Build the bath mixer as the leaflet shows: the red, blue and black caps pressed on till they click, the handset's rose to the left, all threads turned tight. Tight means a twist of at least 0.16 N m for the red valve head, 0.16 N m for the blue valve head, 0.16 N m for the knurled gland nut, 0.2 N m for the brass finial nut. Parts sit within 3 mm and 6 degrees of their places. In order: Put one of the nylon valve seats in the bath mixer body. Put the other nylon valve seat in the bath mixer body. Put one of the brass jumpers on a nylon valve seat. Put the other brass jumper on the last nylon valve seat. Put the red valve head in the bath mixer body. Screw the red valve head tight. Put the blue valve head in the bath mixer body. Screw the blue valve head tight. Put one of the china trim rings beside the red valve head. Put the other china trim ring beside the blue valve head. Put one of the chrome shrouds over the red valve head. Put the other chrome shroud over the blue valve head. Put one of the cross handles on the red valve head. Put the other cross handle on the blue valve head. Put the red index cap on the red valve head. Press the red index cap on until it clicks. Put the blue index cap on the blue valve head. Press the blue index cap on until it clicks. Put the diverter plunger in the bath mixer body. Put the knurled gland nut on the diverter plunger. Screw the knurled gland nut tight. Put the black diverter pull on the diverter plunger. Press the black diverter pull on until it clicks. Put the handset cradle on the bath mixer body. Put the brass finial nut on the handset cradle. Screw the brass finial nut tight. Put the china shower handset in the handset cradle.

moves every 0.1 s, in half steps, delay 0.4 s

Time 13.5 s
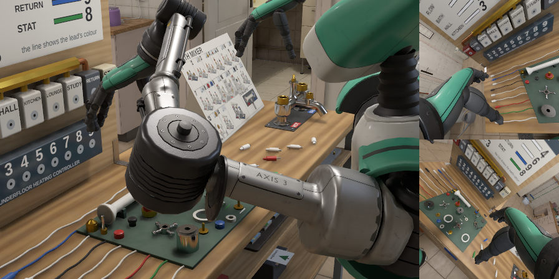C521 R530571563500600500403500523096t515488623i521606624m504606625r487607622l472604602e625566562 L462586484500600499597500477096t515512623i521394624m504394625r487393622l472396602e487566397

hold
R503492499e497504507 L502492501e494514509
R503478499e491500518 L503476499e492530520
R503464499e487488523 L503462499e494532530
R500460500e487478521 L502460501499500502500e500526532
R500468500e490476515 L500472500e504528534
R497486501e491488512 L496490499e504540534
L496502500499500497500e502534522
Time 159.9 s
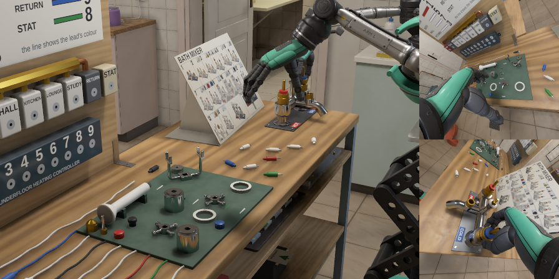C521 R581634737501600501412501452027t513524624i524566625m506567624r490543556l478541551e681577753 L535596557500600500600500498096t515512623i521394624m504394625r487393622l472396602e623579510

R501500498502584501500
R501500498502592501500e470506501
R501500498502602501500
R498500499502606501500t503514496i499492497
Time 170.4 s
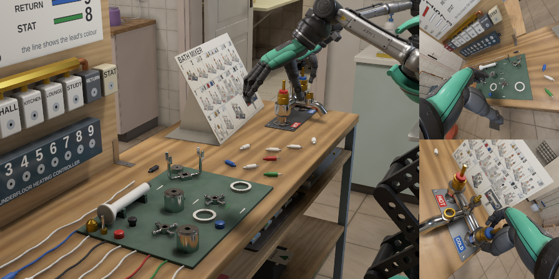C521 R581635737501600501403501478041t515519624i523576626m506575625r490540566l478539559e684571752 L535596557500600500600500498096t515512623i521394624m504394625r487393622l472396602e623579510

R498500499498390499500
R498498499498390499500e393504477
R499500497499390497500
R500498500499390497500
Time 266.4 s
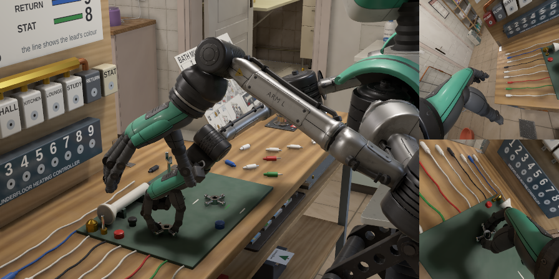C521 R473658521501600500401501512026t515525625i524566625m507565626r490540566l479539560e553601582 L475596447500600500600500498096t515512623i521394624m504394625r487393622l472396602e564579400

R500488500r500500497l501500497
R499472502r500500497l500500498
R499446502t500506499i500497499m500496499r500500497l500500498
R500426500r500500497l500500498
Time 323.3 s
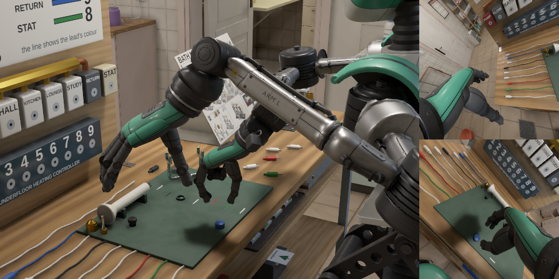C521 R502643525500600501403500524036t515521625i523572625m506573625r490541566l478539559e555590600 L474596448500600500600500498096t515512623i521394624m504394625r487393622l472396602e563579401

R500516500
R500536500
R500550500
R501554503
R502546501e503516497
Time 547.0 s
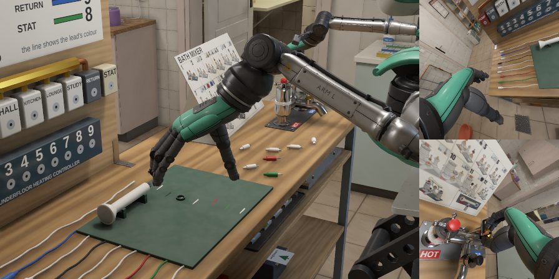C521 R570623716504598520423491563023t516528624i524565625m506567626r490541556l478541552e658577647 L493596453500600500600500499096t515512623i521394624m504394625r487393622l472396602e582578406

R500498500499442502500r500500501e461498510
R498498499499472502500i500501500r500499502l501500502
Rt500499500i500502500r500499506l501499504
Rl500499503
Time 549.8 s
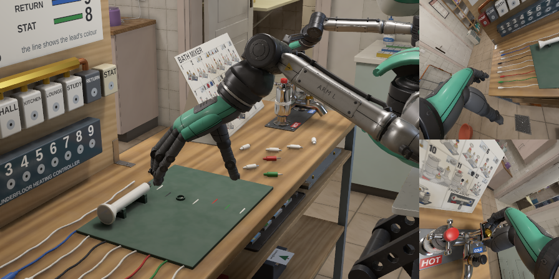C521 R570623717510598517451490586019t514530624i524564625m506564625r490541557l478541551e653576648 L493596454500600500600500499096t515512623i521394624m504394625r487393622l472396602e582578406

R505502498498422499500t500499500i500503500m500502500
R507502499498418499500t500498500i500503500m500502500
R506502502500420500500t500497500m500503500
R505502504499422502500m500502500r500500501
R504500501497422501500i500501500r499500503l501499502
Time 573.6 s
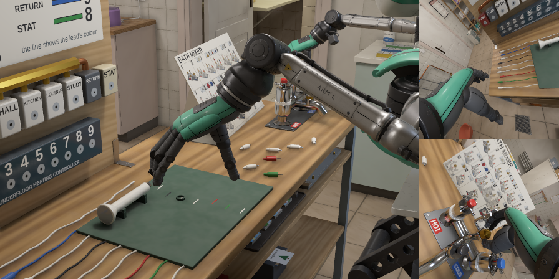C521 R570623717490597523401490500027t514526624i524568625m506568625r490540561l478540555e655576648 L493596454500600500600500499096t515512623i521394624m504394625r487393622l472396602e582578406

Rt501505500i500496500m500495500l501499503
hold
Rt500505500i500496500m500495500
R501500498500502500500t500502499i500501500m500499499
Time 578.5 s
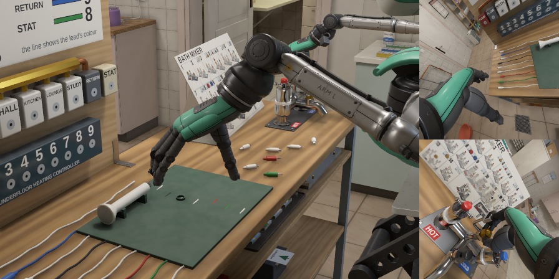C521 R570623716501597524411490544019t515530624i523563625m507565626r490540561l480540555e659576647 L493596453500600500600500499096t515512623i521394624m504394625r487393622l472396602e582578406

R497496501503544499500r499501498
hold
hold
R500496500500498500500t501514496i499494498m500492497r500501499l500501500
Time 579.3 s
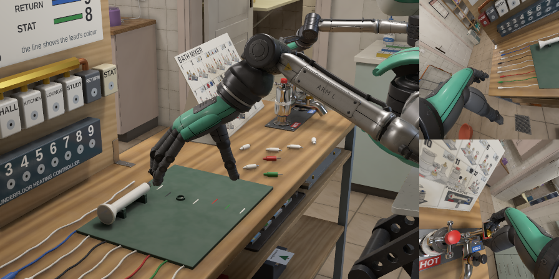C521 R569623717515597519455490588018t515530624i524562625m506565625r490541557l479541552e650575649 L493596454500600500600500499096t515512623i521394624m504394625r487393622l472396602e582578406

R506502500498422499500t499498500i500502500m500502500
R506502502498424499500t499498500i500502500m500503500r500501500
R506502502499426502500i500502500
R504498501499438502500t500499500i500502500m500501500r500500503l501500502e487494506
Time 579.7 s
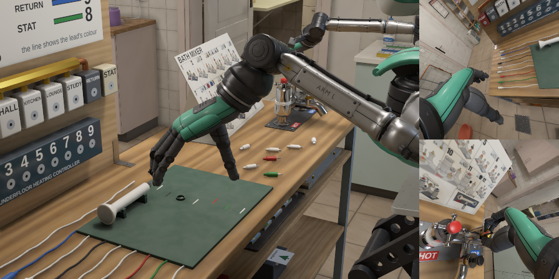C521 R570623716507597524422490562022t516528624i524565625m506567626r490540557l478540552e658576647 L493596453500600500600500499096t515512623i521394624m504394625r487393622l472396602e582578406

R502498501499466502500t500499500r500499504l501499505
R498498499499488502500i500501500
Ri500501500r500500502l500500503
Rr500500502
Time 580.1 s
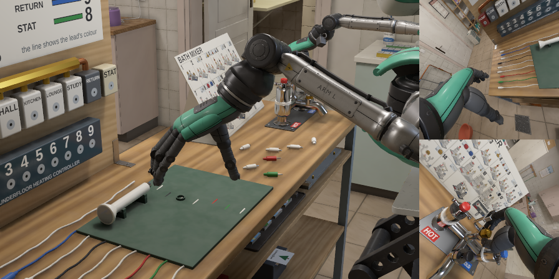C521 R570623717494597524402491515027t515526624i524567625m506569626r490541558l478540552e658576647 L493596454500600500600500499096t515512623i521394624m504394625r487393622l472396602e582578406

Rt500505500i500496500m500495500r500500505l500500503
R501500498i500495500m500494500
R501500498500502500500t500502500i500495500m500494500
Rt500503499i500499500m500499499
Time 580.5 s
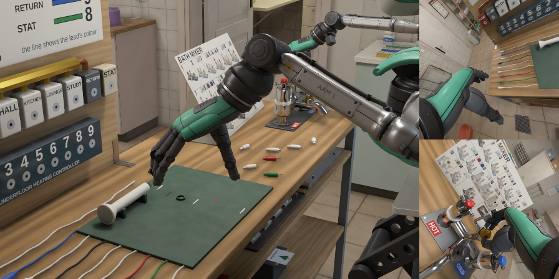C521 R570623717492597524401490510028t515526624i524568625m506569626r490540561l479539556e657576648 L493596453500600500600500499096t515512623i521394624m504394625r487393622l472396602e582578406

R500500500500502500500t501510497i499497499m500496498r500501498l500500499
R500500500500506500500t502517495i499495498m500494497r500500497l501500497
R501500498501518498500i499494498m500493497r500500497
R499500497501544498500t501511497i499496499m500495498r500500497l501501497
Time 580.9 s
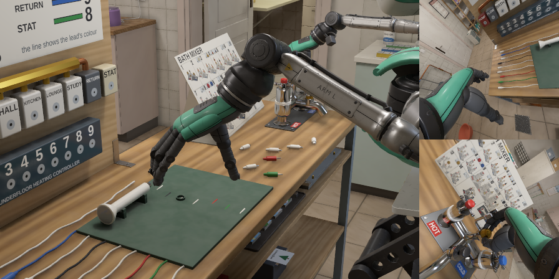C521 R570623717492597523401490511021t515528625i524564626m506565626r490540566l479539559e657576647 L493596453500600500600500499096t515512623i521394624m504394625r487393622l472396602e582578406

R496500499500566500500t501509498r500500497
R496498500500574500500t501510497m500493497r500500497l500500498
R496498500502578501500t501513496i499494498m499492497r500500497l500500498
R496498500502582501500t501514496i499493498m499491497l500500498
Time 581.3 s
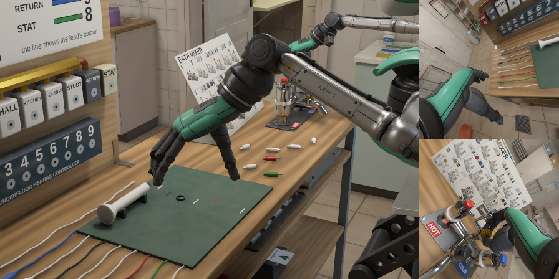C521 R570624716496597524403491521018t515531624i523563625m506565625r490540563l479539557e659576647 L493596453500600500600500499096t515512623i521394624m504394625r487393622l472396602e582578406

R497496503503582499500m499491496r500501497l500501498
R499496502503558499500l500501498
R500496500503526499500t502512496i500495498
Rt503510497i500497499m500493497r499501499l500501499
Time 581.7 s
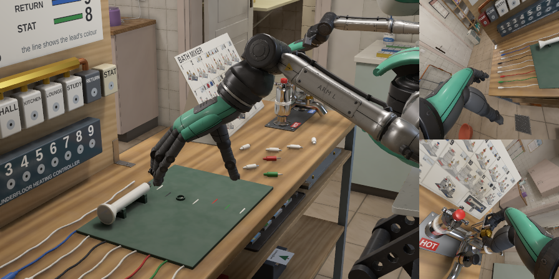C521 R570624716508597522428490569018t515531624i523563625m506566625r490540559l479540554e656575648 L493596453500600500600500499096t515512623i521394624m504394625r487393622l472396602e582578406

Rt503511497i499496499m500492497
Ri499496499
R502498501500498500500t500504499i500498499m500497499
R502498501500494500500t499500500i500500499m499500500r501499500l500499500
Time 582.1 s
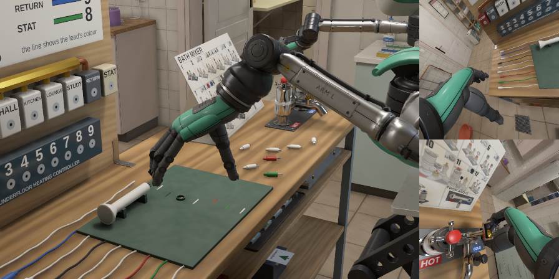C521 R569624716516597519455490589018t514531624i524562625m506566625r490541557l478541551e650574649 L492596454500600500600500499096t515512623i521394624m504394625r487393622l472396602e582578406

R503498499500468500500t499499500i500501500m500501500
R505500498498436499500t499499500i500502500m500502500
R507502499498420499500t500498500i500503501m500503500
R506502500500420500500i500502500
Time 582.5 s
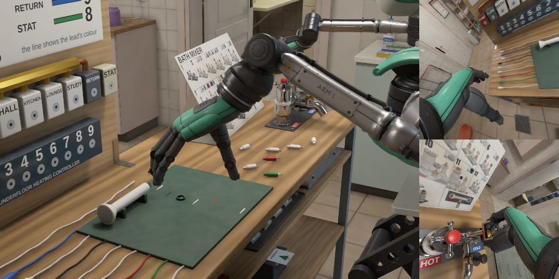C521 R569623716515597519454490588019t514530624i524563625m506566625r490542556l478542551e651575649 L492596453500600500600500499096t515512623i521394624m504394625r487393622l472396602e582578406

R506502500500424500500m500501500
R504500501497426501500m500499500
R502498501497432501500m500499500e485494505
R500496500501458503500t500499500r500500501l501500501
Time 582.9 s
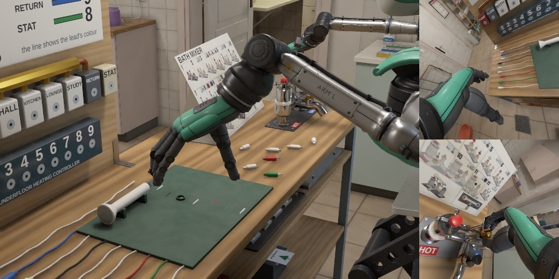C521 R570624716505597524415491553025t514528624i524567625m506569625r491541556l478541551e659576647 L493596453500600500600500499096t515512623i521394624m504394625r487393622l472396602e582578406

Ri500501500r500499502
R499500497499498502500l500500502
Rr500500502
hold
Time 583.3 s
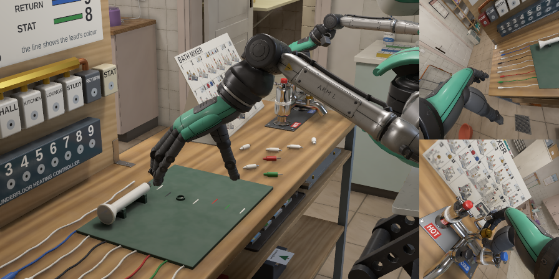C521 R570623717493597524401490511025t514527624i524566625m506568625r491541557l478541551e657576647 L493596454500600500600500499096t515512623i521394624m504394625r487393622l472396602e582578406

Rt501503500i500499501m500496500r499500507l501498507
Rt501504501i500497501m500495500r499500507
Rt501504500i500496500m500495500
R499500497501502498500t501501499i500499499m500499499
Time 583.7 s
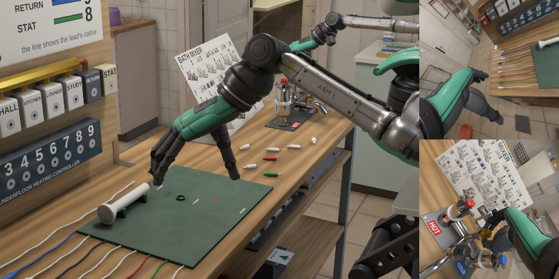C521 R570623717492597523401490510026t514526624i524567625m506568625r491540559l478541553e657576647 L493596454500600500600500499096t515512623i521394624m504394625r487393622l472396602e582578406

R496500499t501508498i499498499m500496498r500500499l500501499
R496500499500504500500t501514496i499495499m500493497r500500497l500500497
R497498497500512500500t501517495i499493498m500492497l501500497
R497498497501538498500r500500497l501500497
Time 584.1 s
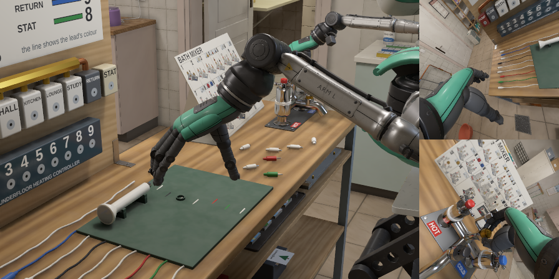C521 R570623717492597523401490510021t515528625i524564626m506565626r490540566l479539560e657576647 L493596453500600500600500499096t515512623i521394624m504394625r487393622l472396602e582578406

R494500498503562499500m500491497r500500497
R496498499502574501500t503516495l500500498
R496498500502578501500r500500497l500500498
R495498502502582501500
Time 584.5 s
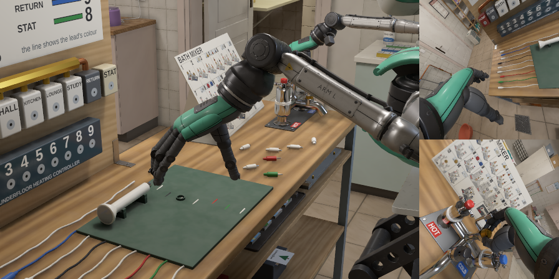C521 R570623716495597523402490519018t514530624i523563625m506565625r490540563l479539557e658576647 L493596454500600500600500499096t515512623i521394624m504394625r487393622l472396602e582578406

R497496503504586501500m499488495r500501497l500501498e450486512
R499496504504566500500
R501496503503532499500t508515496i500497500r500501498l500501498
hold
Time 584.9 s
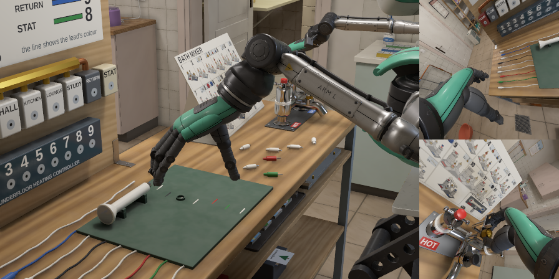C521 R569624716508597523426491566018t512531624i523561624m507566626r490540560l479539554e656575648 L493596453500600500600500499096t515512623i521394624m504394625r487393622l472396602e582578406

hold
Rt503514496r500501499l500501499
R501498503501500498500t500506498i499499499m500494498r500501500
R501500503501490498500t499499500i499500500m501500500r500500501l500500501
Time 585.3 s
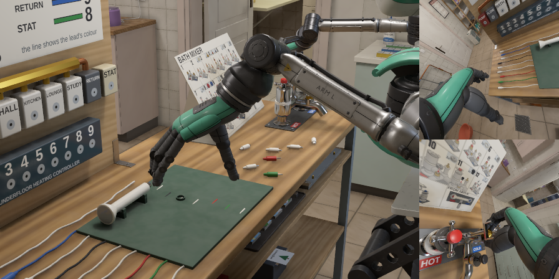C521 R569623716515597519454490588017t513531624i524561625m506566626r490541557l478540552e650573649 L492596453500600500600500499096t515512623i521394624m504394625r487393622l472396602e582578406

R504500501499460497500t499499500i500501500m500501500r500499501l500499501
R506500500499432497500t499498500i500502500m500502500
R509502499498422499500t498498500i500502500m500502500
R508502501498422499500t498498500i500503500m500503500
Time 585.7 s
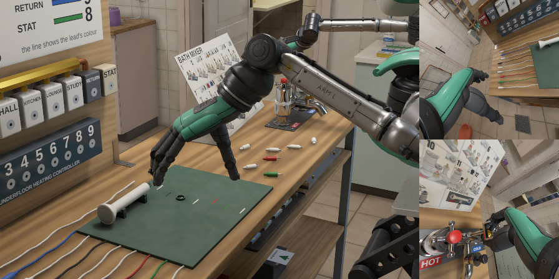C521 R569623716515597520453489588017t516532624i524561625m506566626r490542557l478541551e651574649 L493596453500600500600500499096t515512623i521394624m504394625r487393622l472396602e582578406

R506500502498422499500m500502500
R506500502499424502500
R501498503499438504500i500501500
R499498502499466502500i500502500m500499500l501500501
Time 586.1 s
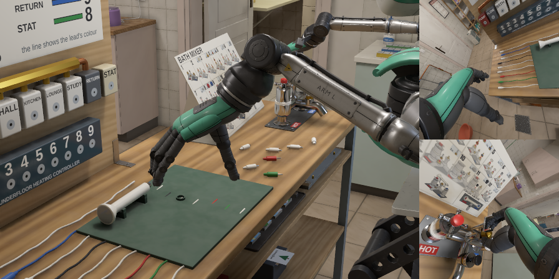C521 R570623716506597524418491556023t515529624i524564625m506569626r490541558l478540552e659576647 L493596453500600500600500499096t515512623i521394624m504394625r487393622l472396602e582578406

R499498497
hold
R498498495502498501500i501501500
hold
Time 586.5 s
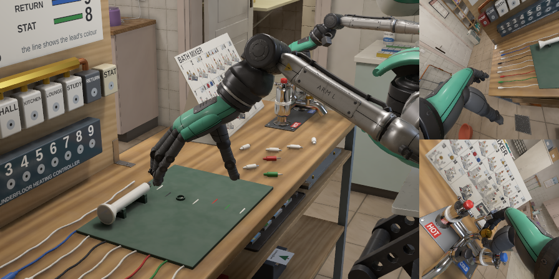C521 R570623717494597523401491512026t515527624i524566625m506571626r490540558l478540552e657576648 L493596454500600500600500499096t515512623i521394624m504394625r487393622l472396602e582578406

hold
Rt500503501i500498501m500493499r500500508l500499507
R498496495502500501500i500497501
Rt500504500i500496500m500493499
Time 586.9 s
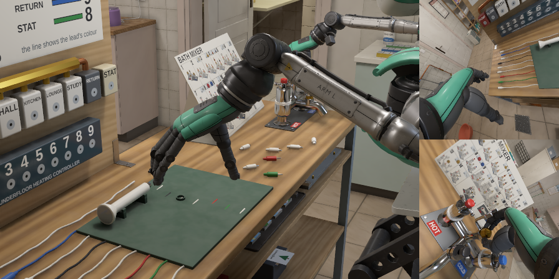C521 R570624717493597523401490510026t515527624i524566625m506570626r490540558l479540553e657576648 L493596454500600500600500499096t515512623i521394624m504394625r487393622l472396602e582578406

R498498495t500502499i500499499m500499499
R498498495500504500500t502516495i499493498m499493497r500500499l501500499
R496498494500510500500t504530488i498486495m499486493r500500497l501500497
R496498494503534499500t506539482i497480493m499480491
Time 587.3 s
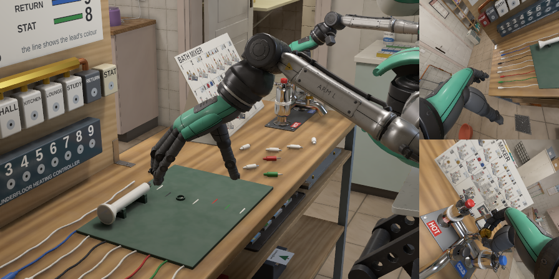C521 R570623717492597523401490511021t515528625i524565626m506565626r490540565l478539559e657576647 L493596454500600500600500499096t515512623i521394624m504394625r487393622l472396602e582578406

R494496493503560499500t506538482r500500497l500500497
R493496495502574501500t508538482m499481491r500500497
R493496495502578501500t511536483i497484494l500500498e489488506
R494494498502582501500t514533486i497488495m500483492r500500497l501501498
